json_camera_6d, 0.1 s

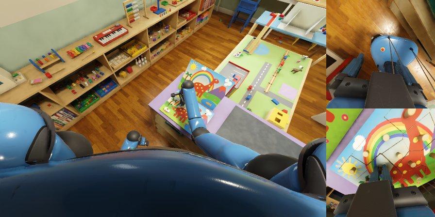R 155 -41 884, 0 46 89, 28 85 -44, 12. L -169 266 823, 0 46 89, 99 10 -5, 94. Base. Camera 1580, 0 -46 -89
{"right": {"position": [0.155, -0.041, 0.884], "rotation": [0.959, -0.252, 0.130, 0.284, 0.852, -0.439], "gripper": 0.012}, "left": {"position": [-0.169, 0.266, 0.823], "rotation": [0.107, -0.883, 0.456, 0.994, 0.095, -0.049], "gripper": 0.094}, "base": [0.000, 0.000, 0.000]}

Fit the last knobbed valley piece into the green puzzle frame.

{"right": {"position": [0.155, -0.039, 0.888], "rotation": [0.959, -0.254, 0.129, 0.285, 0.852, -0.439], "gripper": 0.000}, "left": {"position": [-0.169, 0.266, 0.823], "rotation": [0.107, -0.884, 0.456, 0.994, 0.095, -0.049], "gripper": 0.094}, "base": [0.000, 0.000, 0.000]}
